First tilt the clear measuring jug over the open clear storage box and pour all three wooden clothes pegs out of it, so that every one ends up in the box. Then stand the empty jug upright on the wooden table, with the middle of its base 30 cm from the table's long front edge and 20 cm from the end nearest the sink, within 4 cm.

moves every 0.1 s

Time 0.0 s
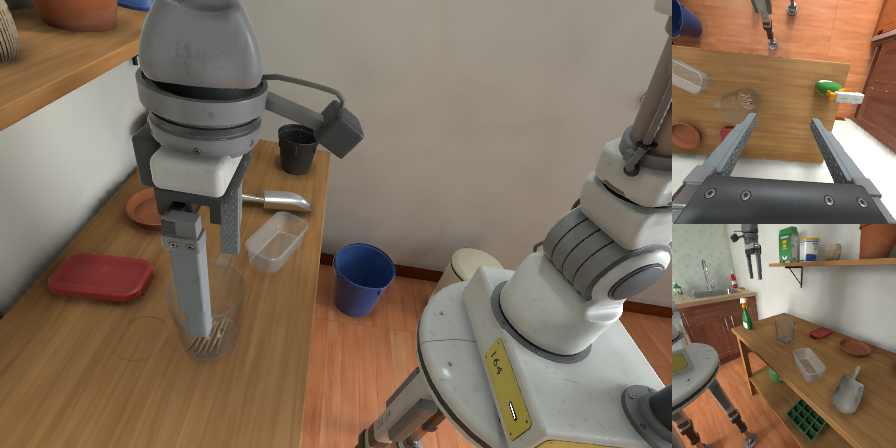C539 R486565300500600500496500400080e566479322

R500500500500500500470
R499504506500497500500
R498510514500491500500
R496515522499486501500
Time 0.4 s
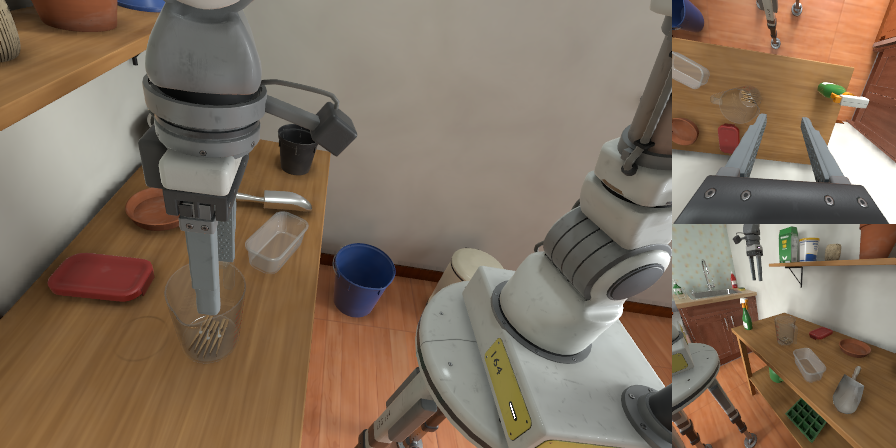C539 R486568304500600500505500400050e565479323

R495518527499482501500
R495519531499481501500
R495519531500480501500
R496519531500480501500
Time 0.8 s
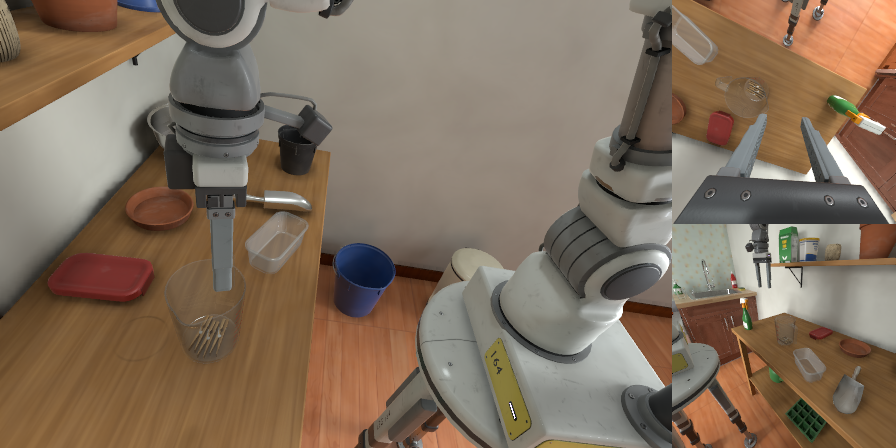C539 R483575317499600498532499405050e563480327

R495518532499480501500
R495518532499481501500
R495518532499481502500
R495517531500481502500
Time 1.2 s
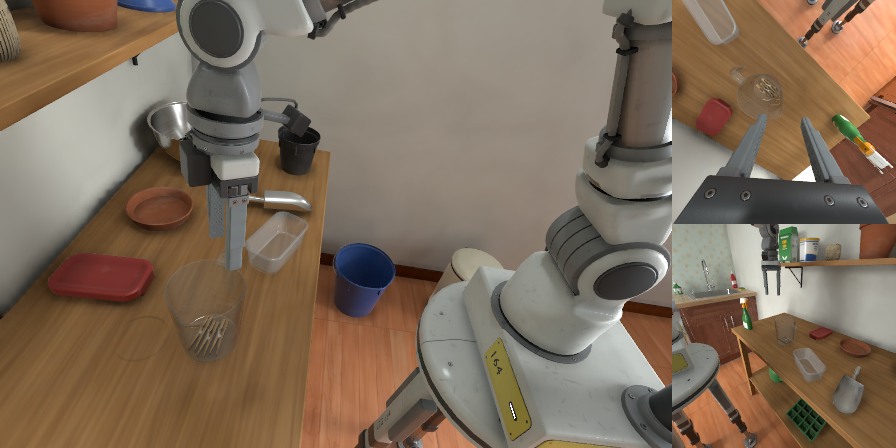C539 R481583330498600496557498418050e559481332

R495517533500480501500
R495517533500480501500
R495518532499480501500
R495518532499480501500
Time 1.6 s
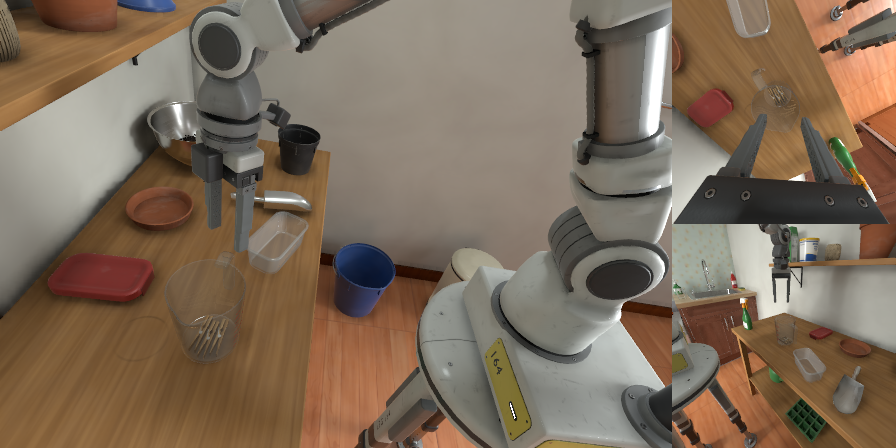C539 R478590343498600494578498438050e554484339

R495518531499481501500
R496519531500481502500
R495520530500481502500
R495522529499480501500
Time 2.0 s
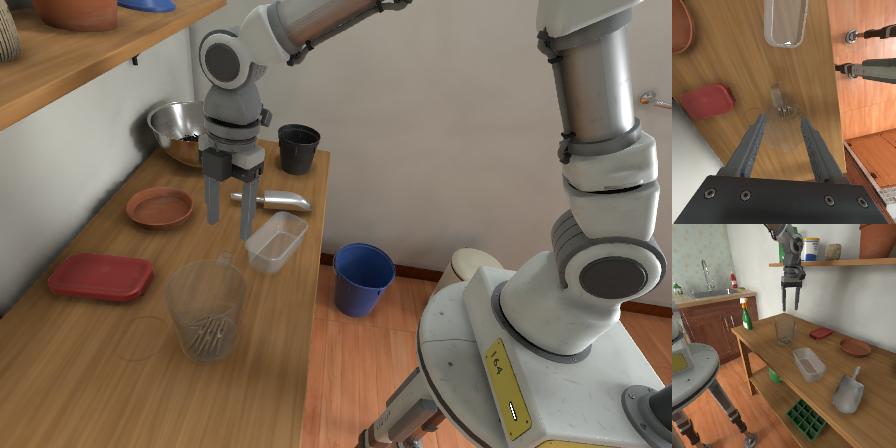C539 R476597354498600493591499458050e549489347

R496525526499480501500
R497526520499482501500
R498525512500485501500
R499518506500490501500
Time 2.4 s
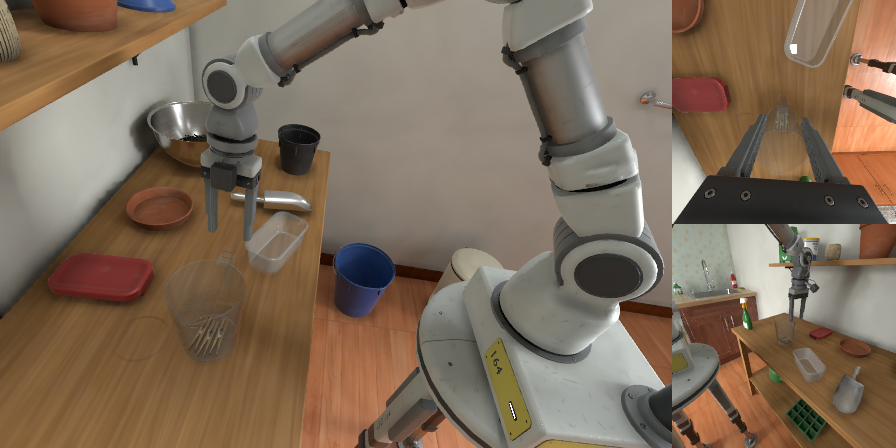C539 R475609363499600491599500485050e544495355

hold
hold
hold
hold
R499515499
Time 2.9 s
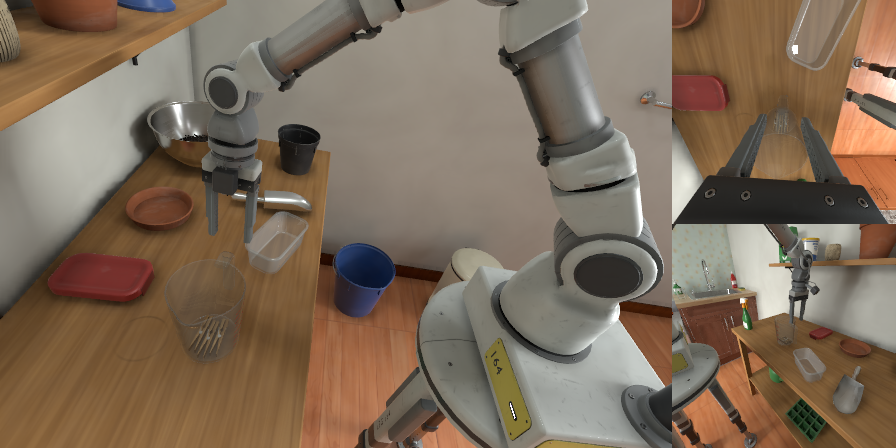C539 R475610363499600491599500487050e543496356

R498531498
R498540498
R499538498
R499531498
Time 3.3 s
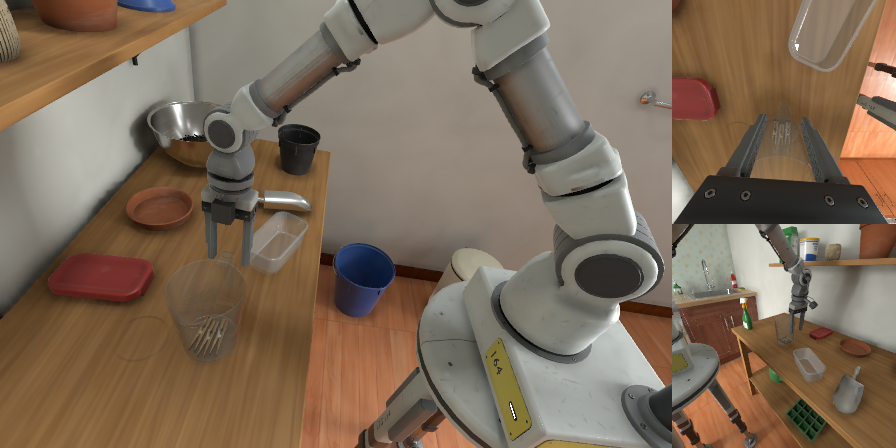C539 R474624363499600491599500487050e537503358

R500523498
R500512499
hold
hold
hold
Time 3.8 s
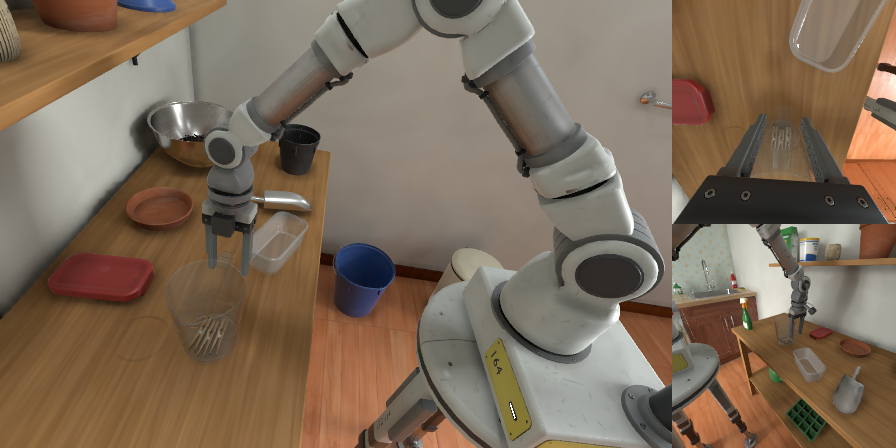C539 R474630362499600491599500487050e534506359

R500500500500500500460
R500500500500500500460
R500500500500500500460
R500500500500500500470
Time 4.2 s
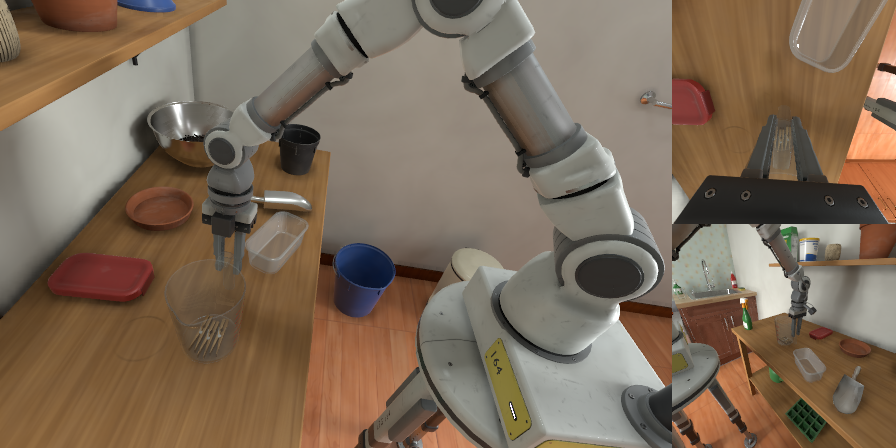C539 R474630362499600491599500487022e534506359

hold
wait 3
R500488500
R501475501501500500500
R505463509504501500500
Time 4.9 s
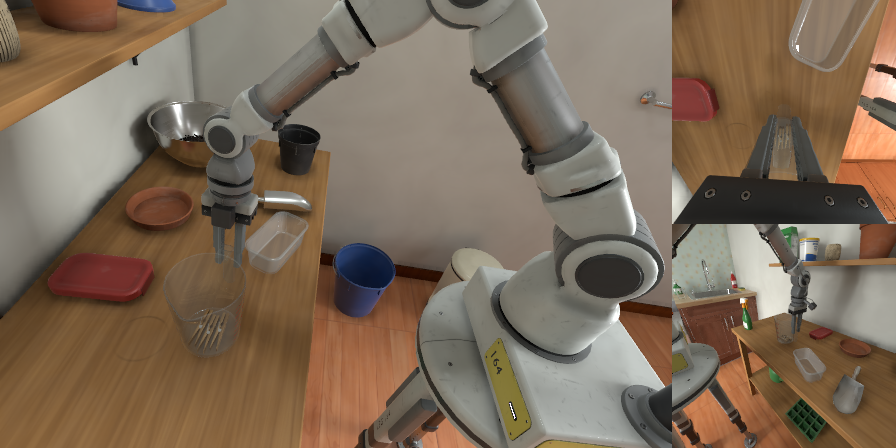C539 R474624362499600493599500487023e536503357

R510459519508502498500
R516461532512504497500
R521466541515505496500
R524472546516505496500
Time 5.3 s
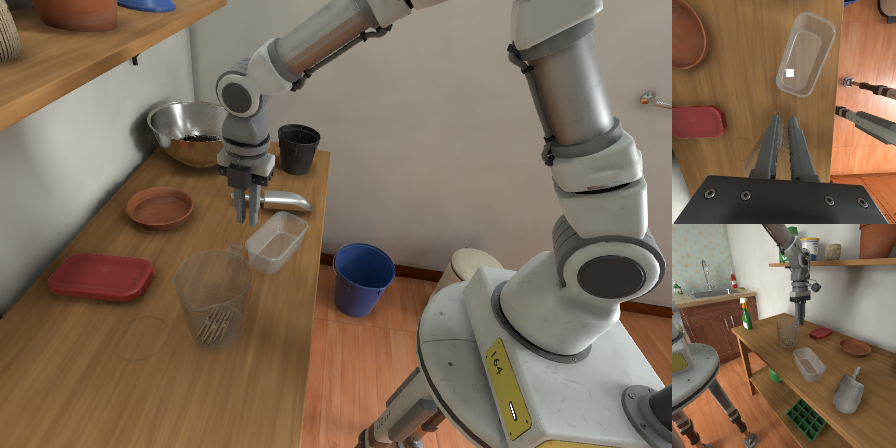C539 R481608377502599510598500481005e544494352

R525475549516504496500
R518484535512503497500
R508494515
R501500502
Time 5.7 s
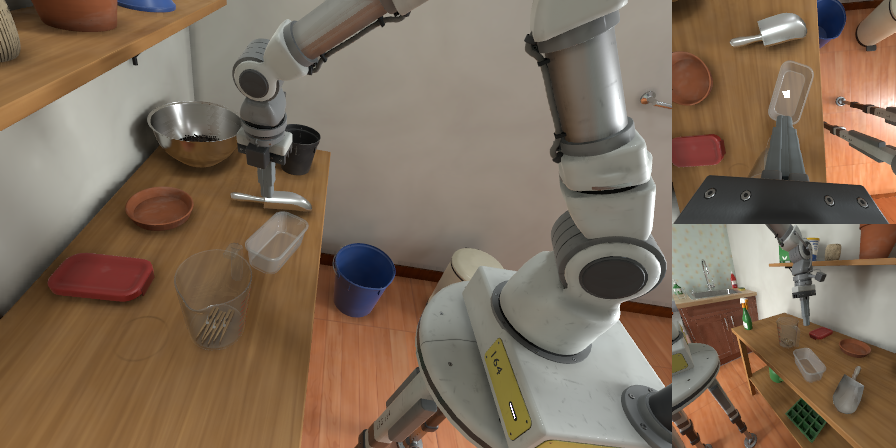C539 R487603388505597523597500478000e548490349

hold
R496503494497500501540
R489507483492499502540
R483511473487498503540
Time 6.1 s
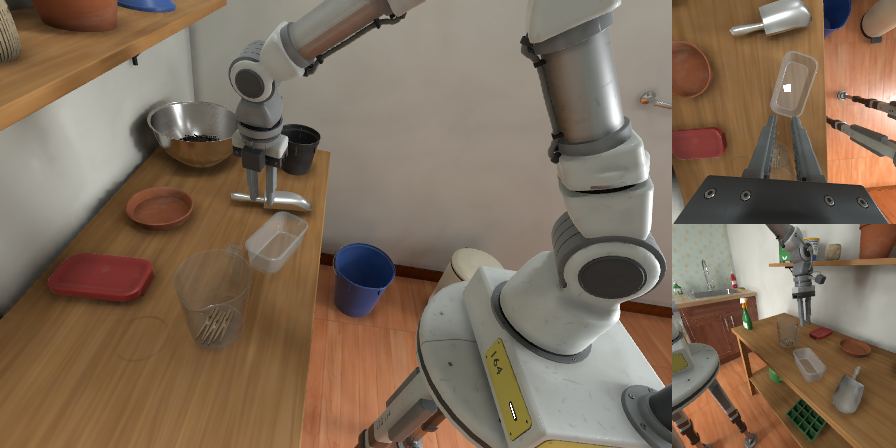C539 R485604385504598519598500478021e547491350

R480513466484497504529
R480514466483498504500
R484515472485498504500
R489513482489498503500
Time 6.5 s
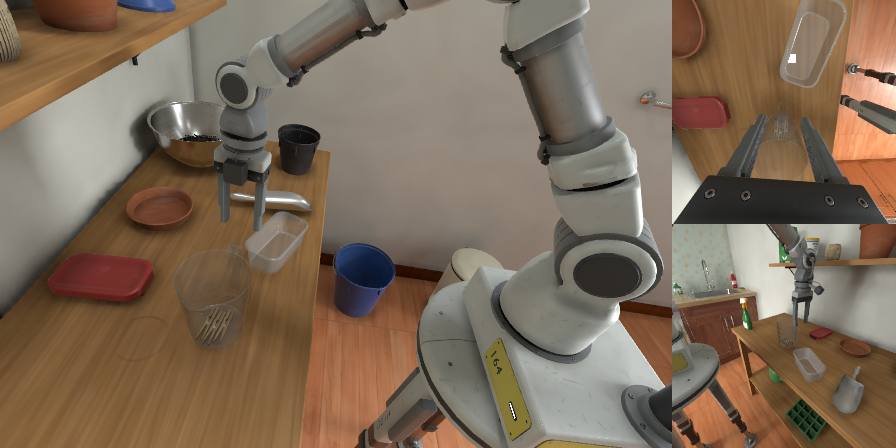C539 R477611371499600495598500482050e544496357

hold
hold
hold
R500500500
R500503499
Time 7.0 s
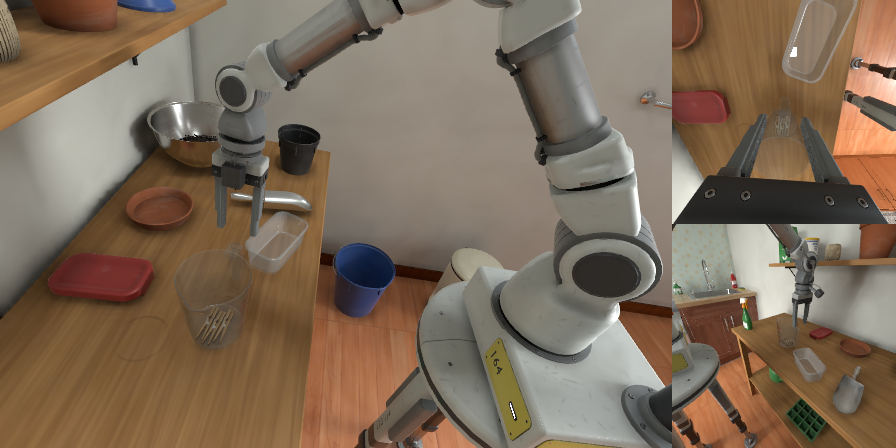C539 R476611370498600492598500482050e544497359

R500515498
R500528497
R500535496
R500535496
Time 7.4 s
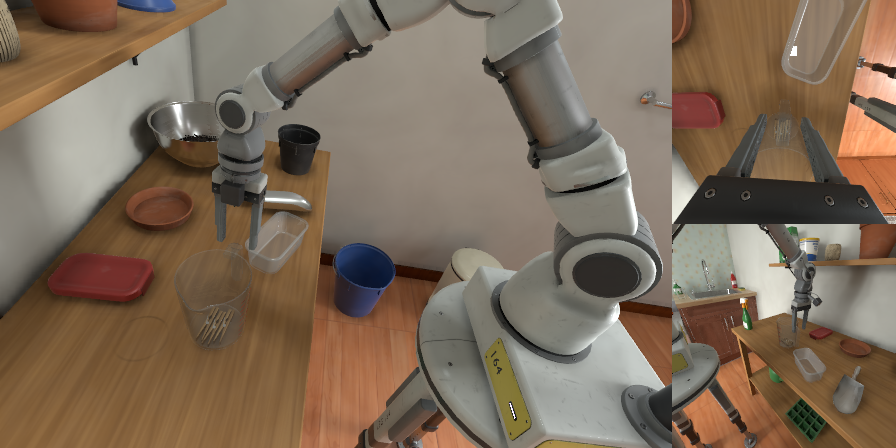C539 R476621369499600492598500482050e540501360

R500528497
R500521498
R500511499
R500504500
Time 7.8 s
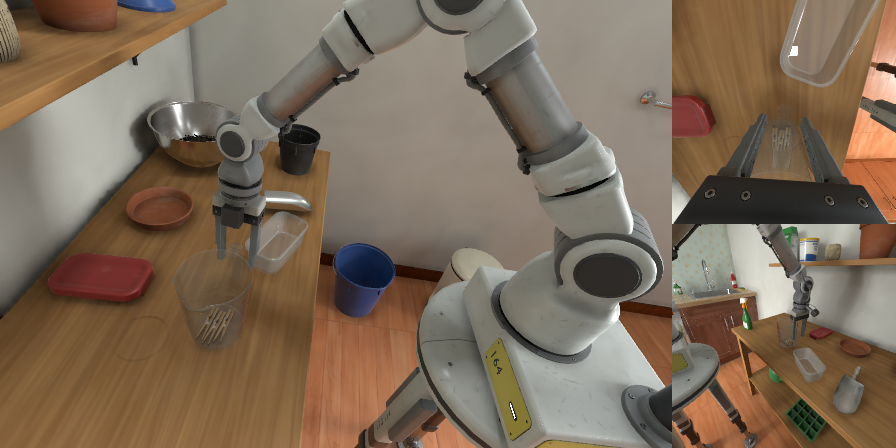C539 R476630368498600492598500482050e536506361

hold
hold
R500500500500500500460
R500500500500500500460
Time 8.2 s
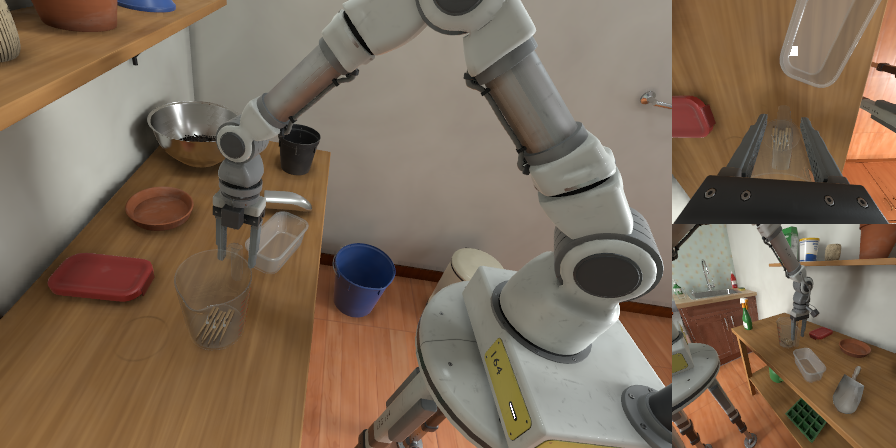C539 R476630368498600492598500482049e536506361

R499500500499500500460
R499500500500500500466
hold
R500500500500500500500
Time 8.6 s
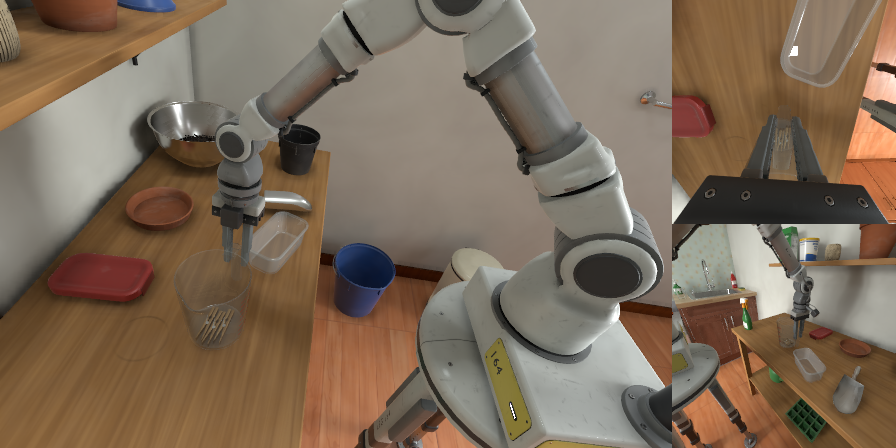C539 R476630368498600492598500482022e536506361

hold
hold
hold
R500489500
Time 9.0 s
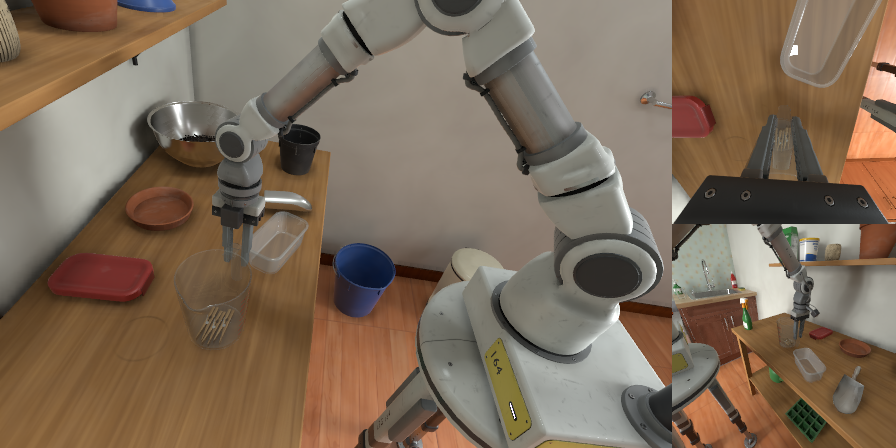C539 R476630368499600491598500482022e536506361

R501476501501501500500
R504464508504501499500
R509459517508502498500
R515461529511503497500
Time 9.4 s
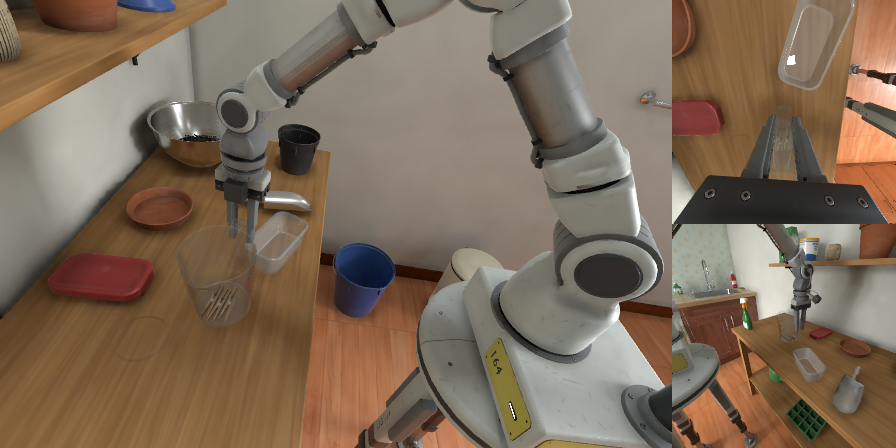C539 R479616373500600500598500480022e541498357

R520464538514504497500
R524470545516504496500
R524473547516504495500
R525476548516504495500
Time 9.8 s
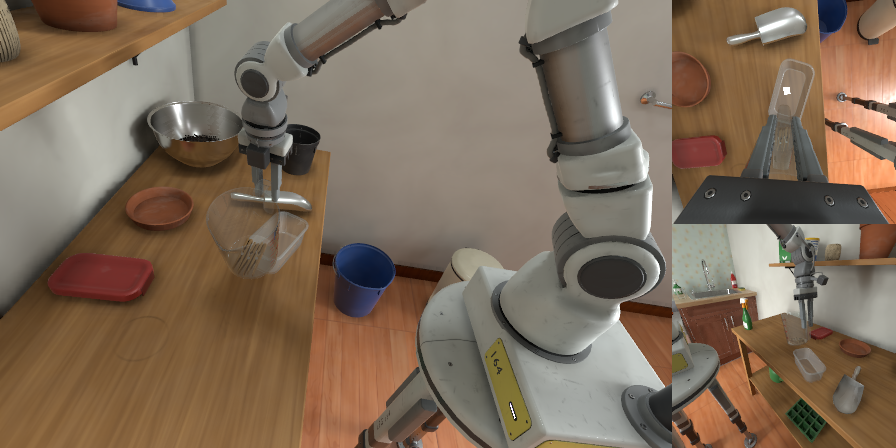C539 R488603392506597523597500475022e547491351

R526479549516505495500
R526482547517505494500
R525484547517504494500
R525486545517504494500
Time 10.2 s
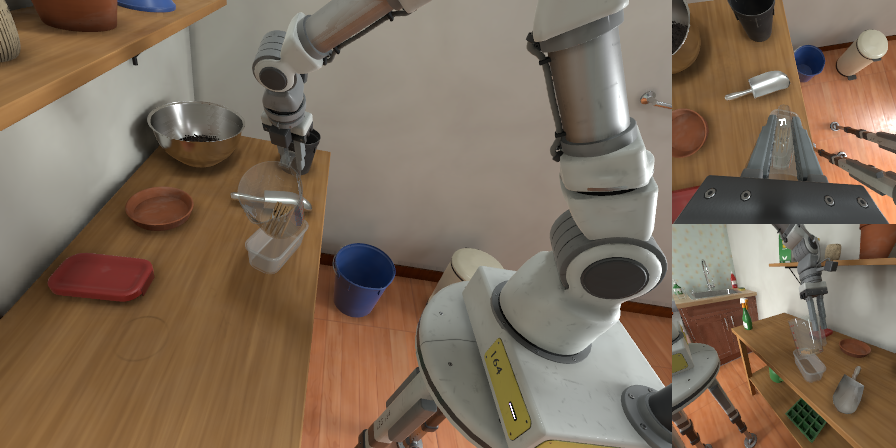C539 R498596412515588545595500469022e548490348

R524489543517504493500
R523491542517505493500
R522493540517505493500
R520494537517504492500
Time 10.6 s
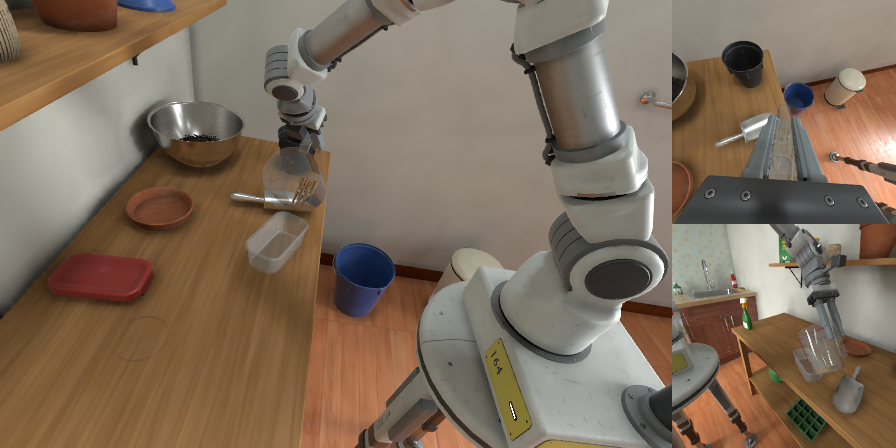C539 R507592430526572564592500462022e544493346

R517496530517504492500e476518491
R509498516515503493500
R502499503512501494500
R499500498507500496500
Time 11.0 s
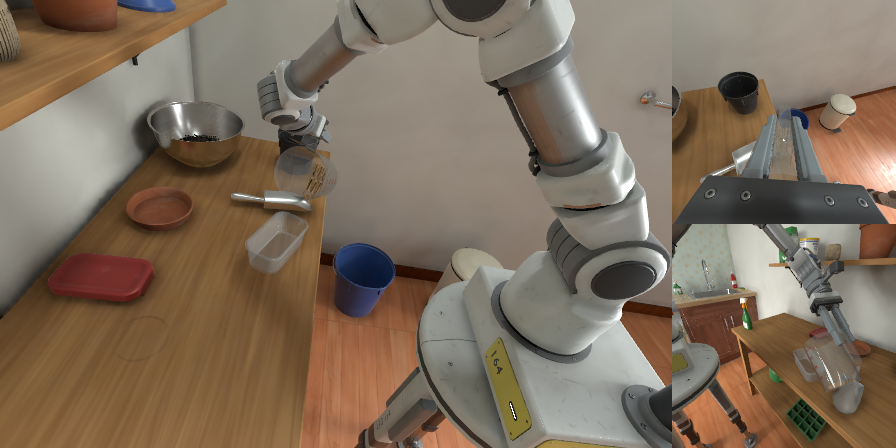C539 R510591436534555576591500459022e535500342

hold
hold
hold
hold
R497499494506500498500
